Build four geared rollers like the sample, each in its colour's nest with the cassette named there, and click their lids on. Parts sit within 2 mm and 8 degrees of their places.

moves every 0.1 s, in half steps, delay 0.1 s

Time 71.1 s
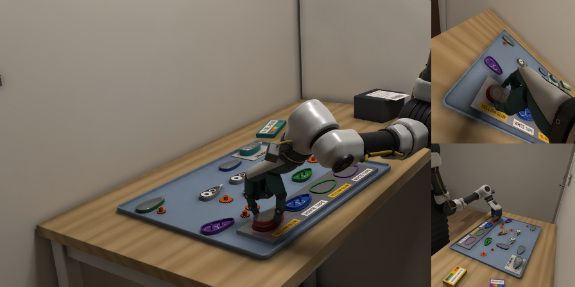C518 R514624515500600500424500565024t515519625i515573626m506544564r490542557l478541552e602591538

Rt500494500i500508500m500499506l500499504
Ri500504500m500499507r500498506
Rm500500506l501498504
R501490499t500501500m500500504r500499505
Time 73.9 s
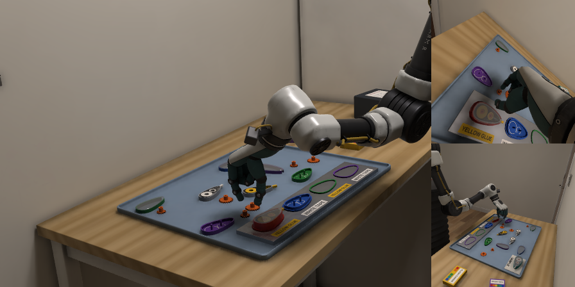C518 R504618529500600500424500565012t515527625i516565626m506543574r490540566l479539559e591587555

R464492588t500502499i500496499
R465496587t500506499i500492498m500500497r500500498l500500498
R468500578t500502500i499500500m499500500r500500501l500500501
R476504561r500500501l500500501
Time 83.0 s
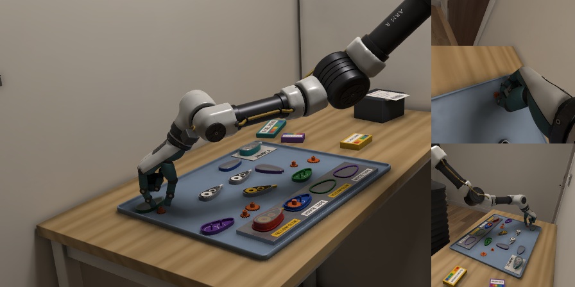C518 R457628545500600500400500501007t515531625i516562626m507544574r490540566l479539560e561569555

R503506500
Rt500506500i501494500
Rt500504499i501496499l500500499
Rt500506498i501494498m500500497r500500497l500500497
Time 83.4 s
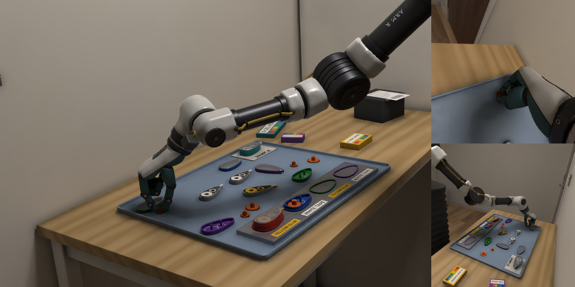C518 R457629545500600500400500501000t515536625i516558626m507544574r490540566l479539560e561569554

hold
Rt501507498i501493498m500500497r500500497
R503496500m500500497r500500497l501501498
R503488500m500500497l501501498
R503474500m500500497r500500497l501501498
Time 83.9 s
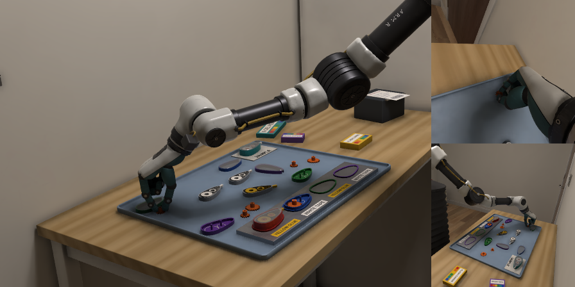C518 R457629545500600500400500501000t515537624i516557626m507544570r490540562l479540556e561569554

R513460498500502500500
R530450498500506500500
R555452495500512500500m500500498r500501499l500500499
R582462494500518500500
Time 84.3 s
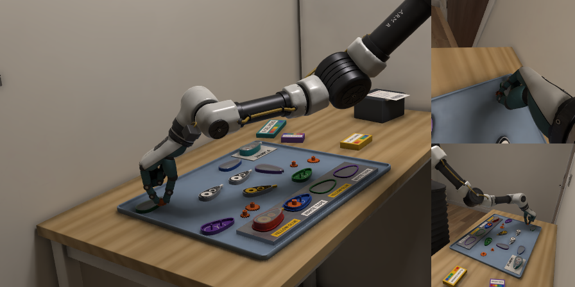C518 R461622545500600500400500504000t515537624i516557626m507544568r490540560l479540554e566571563

R600476492500522500500
R610486491500524500500
R616492491500526500500
R616496491499528499500
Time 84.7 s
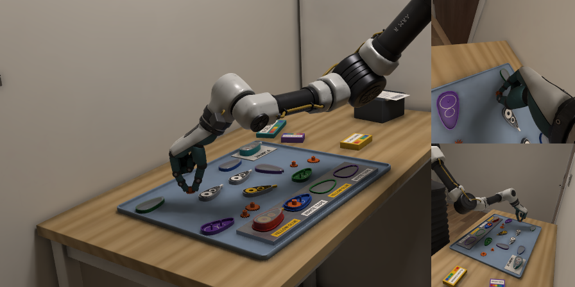C518 R481617543499600500402499520000t515537624i516557626m507544566r490541559l479540554e580574576

R616498491499528499500
R614498489500526497500
R614500489501526499500
R614502489501528499500
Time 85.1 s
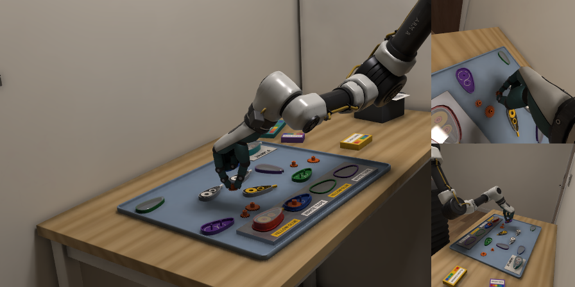C518 R504617541499600500407499538000t515537624i516557626m507544566r490541559l479540554e594578581

R614504489500528497500
R609504489500526497500
R592508489501520499500
R569514492501516499500
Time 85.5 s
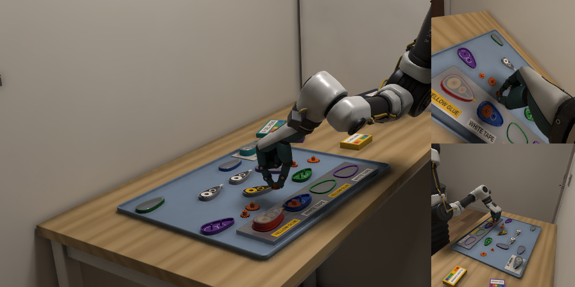C518 R526618539499600500416500554000t515537624i516557626m507544566r490541559l479540554e612586574

R542516494500510500500
R517514497
R504508499
R500502497500500497500
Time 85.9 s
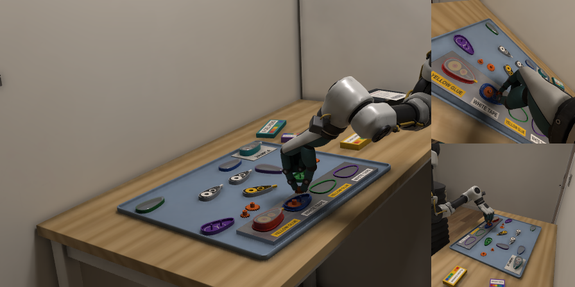C518 R534621539499600500419499559000t515537624i516557626m507544566r490541559l479540554e619587571

hold
hold
hold
hold
hold
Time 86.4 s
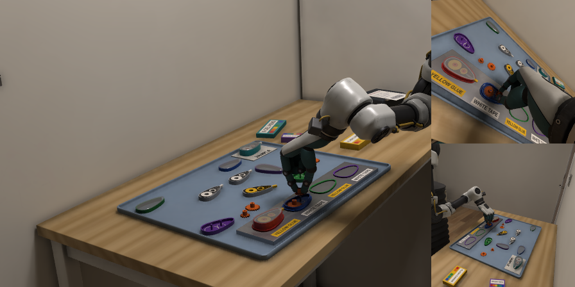C518 R534621538500600500419500559000t515537624i516557626m507544566r490541559l479540554e618587570

R499498499
R497498497
hold
R500498497
hold
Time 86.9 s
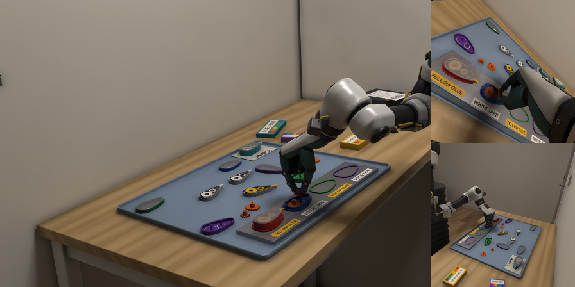C518 R534622538500600500419500559000t515537624i516557626m507544566r490541559l479540554e618587570

hold
R503500500501502501500
R506500500501508501500t502506498i500494498
R506502500500510500500
R503504497
R501508499
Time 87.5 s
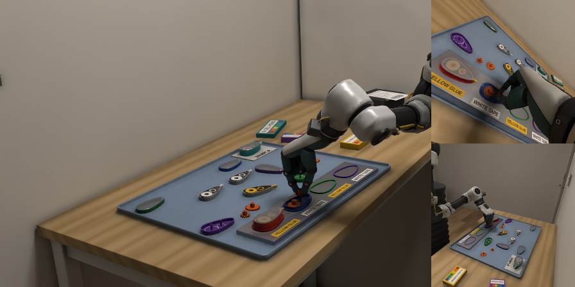C518 R534622539500600500422500563000t516537624i516557626m507544566r490541559l479540554e619588569

R500508497
R500508500
R500508497
hold
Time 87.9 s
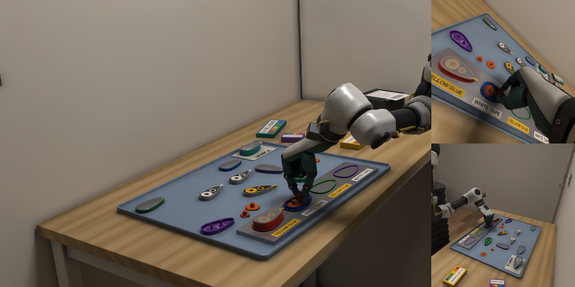C518 R534624539500600500422500563000t517537624i516557626m507544566r490541559l479540554e619588569

R500500497
hold
hold
R501498499t500503499i501497499
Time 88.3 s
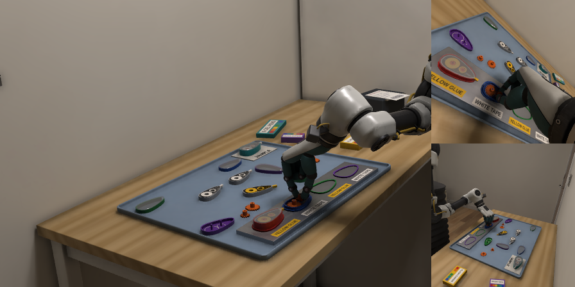C518 R534625539500600500422500563000t517537624i516557626m507544566r490541559l479540554e619588568

Rt499500500i500499500
Rt500498500i500502500
Rt500496500i499504500
Rt500492500i499508500m500500502r500500502l500500501
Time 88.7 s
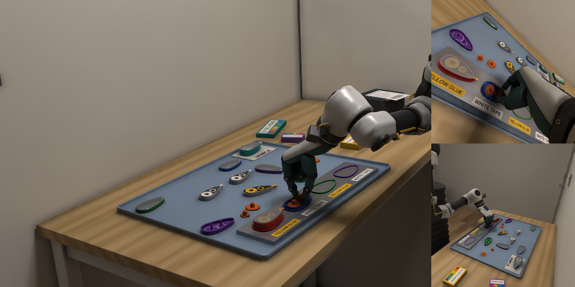C518 R534625539500600500422500563001t516535624i516558626m507544566r490541559l479540554e620588569

Rt499494500i499507500m500501503r500500503l500499503
Rm500501504r500500504l501498503
Rm499501504l501498503
Rm499500502r500500502l500499502
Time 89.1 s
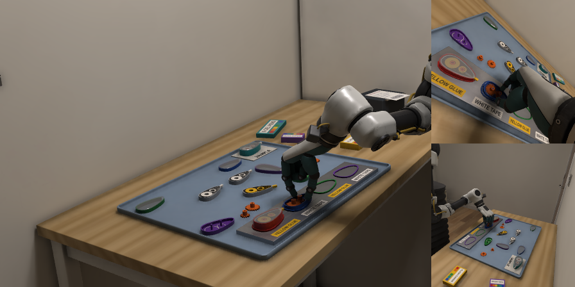C518 R534625539500600500422500563011t516529624i515564625m507545569r490541563l479539557e620588569

Rm500500502r500500502l500500502
R500488497m500500502
R500472497r500500502
R493464501t500490500i500509500r500499501l500501501
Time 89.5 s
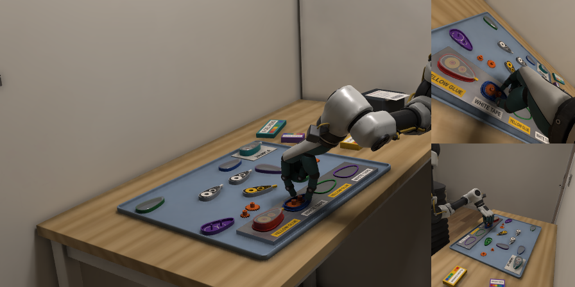C518 R534624539500600500422500563012t515528624i515566626m506545572r490541565l479538559e619588569

R480468509m500499501
R459478516
R438484526500498500500m500499501
R424490532500496500500
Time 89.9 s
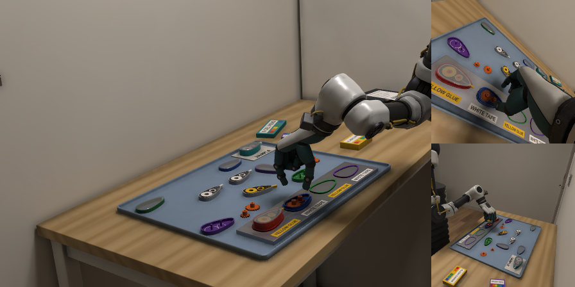C518 R529618541500600500422500563025t515519624i515574626m506544573r490540566l479539560e609584576

R417492536500496500500m500500501
R414494539500496500500
R413496538
R413496538501496501500
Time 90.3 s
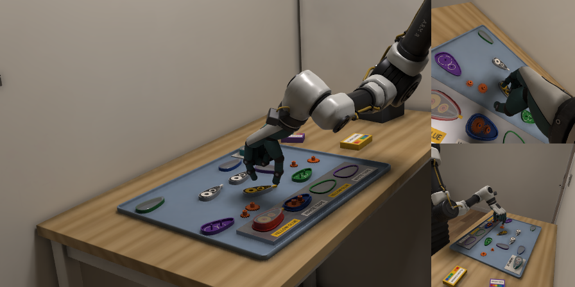C518 R512618550501600500420501561026t515518624i515575626m506544574r490540566l479539560e592574586

R413498538501496501500
R415498537501496501500
R420502536499496501500
R432504532
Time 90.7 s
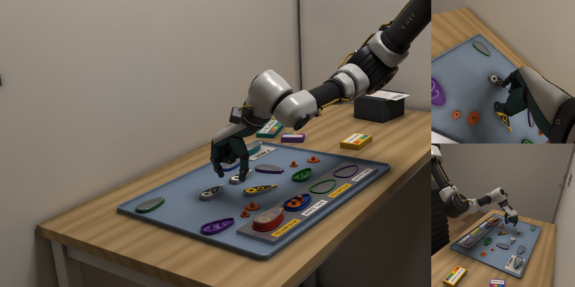C518 R494618558501600500419500559026t515518624i515575626m506544574r490540566l479539560e582569586

R449504523501498501500
R469504512501498501500
hold
R500498500
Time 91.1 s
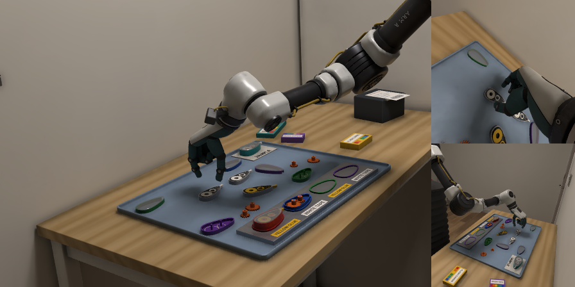C518 R484619562500600500418500557026t515518624i515575626m506544574r490540566l479539560e578569583

hold
hold
hold
hold
R503514497
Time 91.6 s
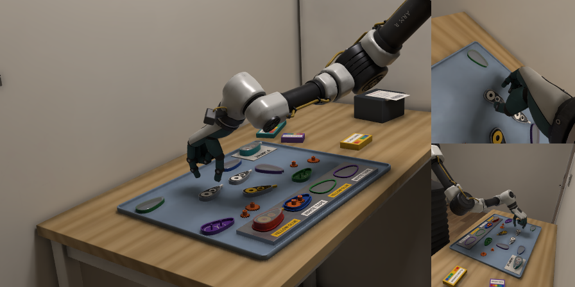C518 R484619562500600500418500557026t515518624i515575626m506544574r490540566l479539560e579569584

R503530497
R501540499
R500536497
R501528499
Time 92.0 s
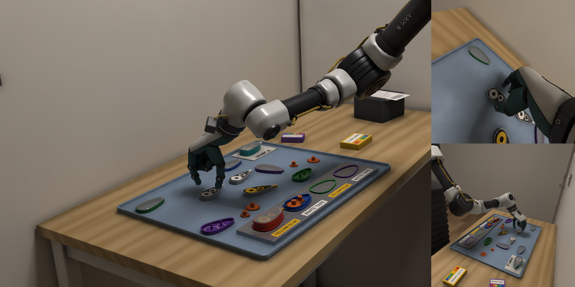C518 R484626562500600500418500557026t515518624i515575626m506544574r490540566l479539560e580573579

R501520499t500505500i500494500
hold
R501500499t500505500i500494500
Rt500504500i500493500
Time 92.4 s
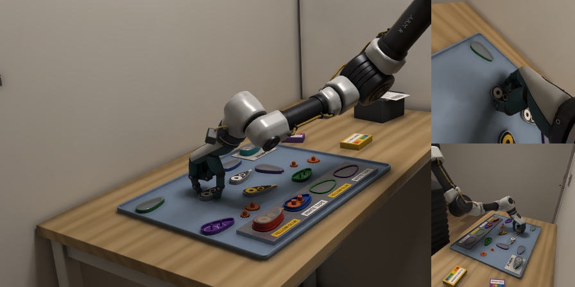C518 R484630562500600500418500557020t515522624i515571626m506544574r490540566l479539560e580574578

Rt500504500i500493500
Rt500501500i501495499
Rt500506499i501491498m500500498r500500498l500500498
Ri501491497m500500497r500500497l501500497
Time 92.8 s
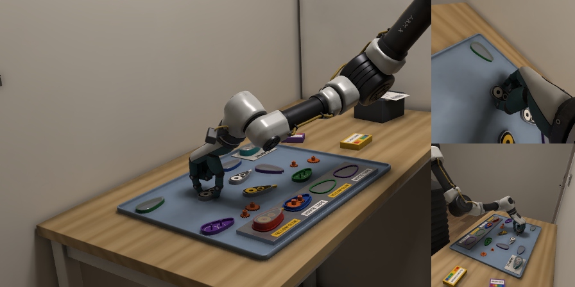C518 R484630562500600500418500557018t515523625i515569626m506544574r490540566l479539560e581574578

R503492500t500509498i501490498m500500497
R503478500m500500497r500500497l501501497
R510458493m500500497r500500497
R525446486m500500497l500500498
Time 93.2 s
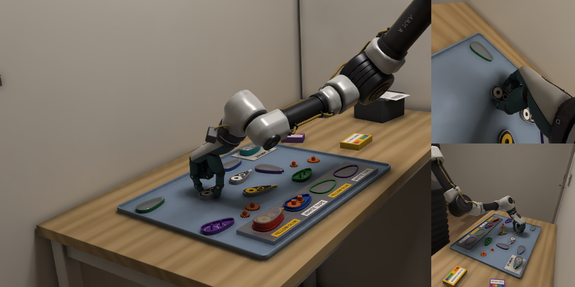C518 R484627562500600500418500557017t515524624i515568626m506544570r491540562l479540556e580572580

R549448473500502500500m500500497r500500497l500500498
R570458463500504500500
R587472451500504500500m500500497r499501498l500501498
R599486445500504500500
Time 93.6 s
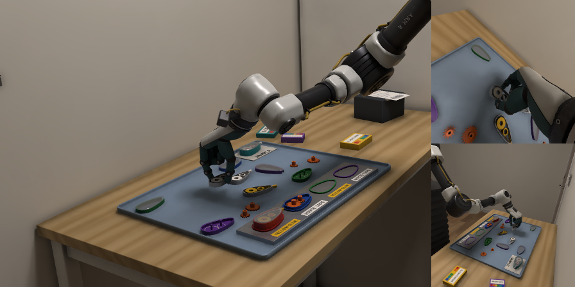C518 R495618556499600500419500559017t515524624i515568626m507544567r491540559l479540554e586571586

R603496441501506499500
R604500443500506497500t501508499m500501499r500502499
R601500443499504499500
R596502445500504500500
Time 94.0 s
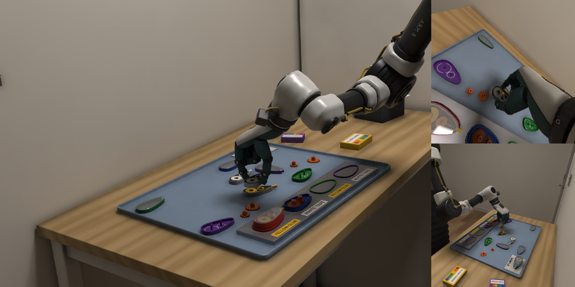C518 R516618545500600500421500561018t515523625i515568626m507544565r490541558l478541553e601582578

R580508453501504499500
R562516463501504499500
R537518477
R515514490
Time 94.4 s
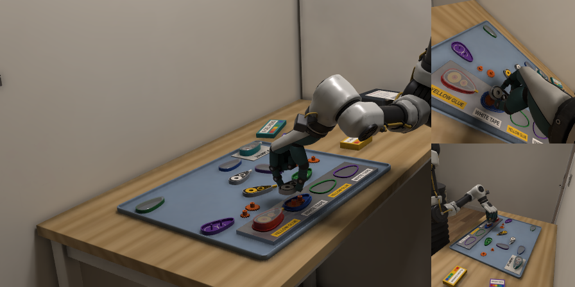C518 R531620536500600500423499564018t515523625i515568626m507545565r490542557l479541552e616589565

R504508499499500499500
hold
hold
hold
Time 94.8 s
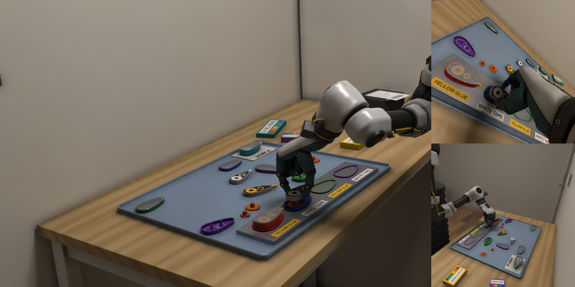C518 R532622536500600500423500564018t515523625i515568626m507545565r490542557l479541552e616589565

R501498496500502500500
R499500496500504500500
R497504497500504500500
R499506499
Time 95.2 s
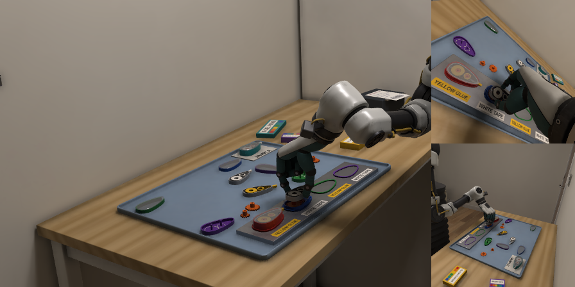C518 R531622536500600500424500565018t515523625i515568626m507545565r490542557l479541552e616590564

R501506499
R501506499
R501506499
R501504499
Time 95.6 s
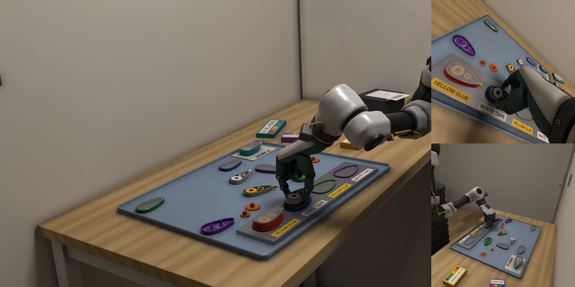C518 R531624536500600500424500565018t515523625i515568626m507545565r490542557l479541552e617590564

R501502499
R500500497
hold
hold
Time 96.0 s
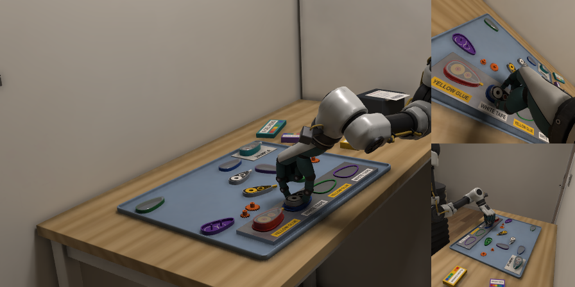C518 R531625536500600499424500565018t515523625i515568626m507545565r490542557l479541552e617590564

R501498499
hold
hold
Rt501505499i500496499
Rt501500500i500499500
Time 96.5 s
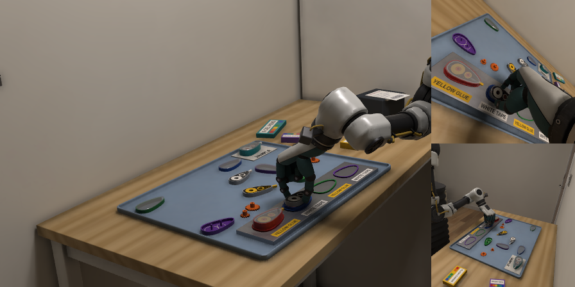C518 R532625536500600499424500565018t515523625i515568626m507545565r490542557l479541552e617590564

Rt500498500i500502500
Rt499496500i500504500
Rt499491500i500511500m500500502r500500502l500500502
Rt499493500i500509500m500499505r500500503l500500503
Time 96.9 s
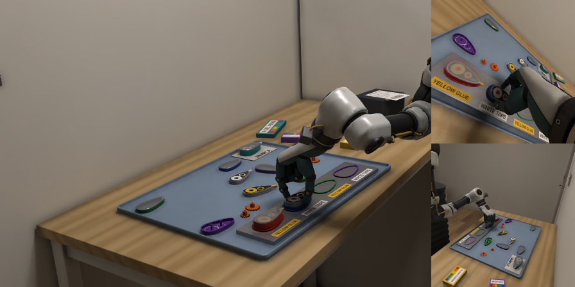C518 R532625536500600500424500565025t515519625i515573626m507545565r490542558l478541553e617590564

Rt500497500i500505500m500499507r500499504l500499503
Ri500500499m500499506r500500504l500500503
Rm500500504r500500502l500500502
Rm500500503r500500502l500500502
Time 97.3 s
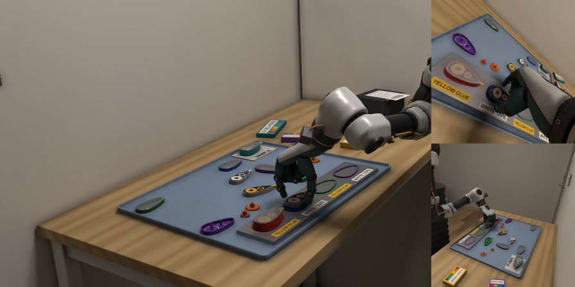C518 R532625536500600500424500565030t515516625i515577625m507544572r490542563l478541557e617590564

R500488497r500500502
R500474497
R493464496501502501500r500499502l500500501
R479468490501504501500
